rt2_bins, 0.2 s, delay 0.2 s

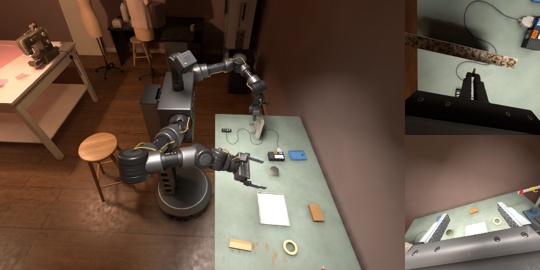R 441 -504 511, 93 -6 -37, -8 -100 -3, 110. L 576 173 180, 8 0 -100, -4 -100 0, 7. Base. Camera 198 -954 1247, -1 67 -74, 100 2 0

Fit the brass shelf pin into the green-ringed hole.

0 128 128 128 128 128 128 0 134 122 126 128 128 128 255 128 128 128
